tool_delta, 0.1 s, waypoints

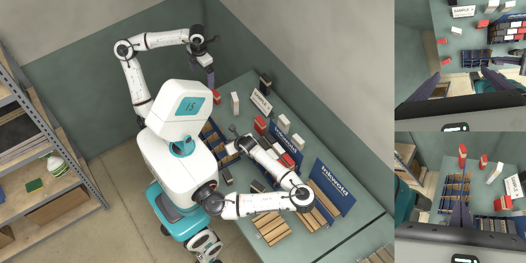R 23 1532 894, -29 80 52, 88 0 48, 2. L -85 1304 1103, 0 100 0, 57 0 -82, 128. Base. Camera 1716, -7 84 53, 100 8 0

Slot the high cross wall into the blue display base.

R510492514502500496498 L500500500500500500500 B500500500
